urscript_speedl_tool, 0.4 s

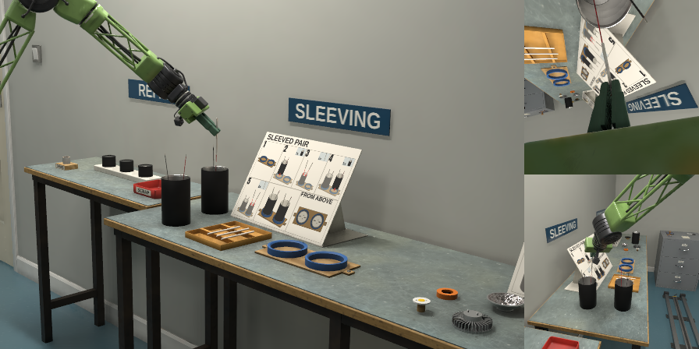R -133 364 2338, 72 68 -13, 28 -10 96, 4. Base. Camera 627, 0 21 98, 100 -1 0

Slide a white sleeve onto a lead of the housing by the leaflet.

speedl(in_tool([0.114, 0.002, 0.094, 0.00, 0.00, 0.00]), a=5)
rq_move(255)
set_base([0.000, 0.000, 0.000])
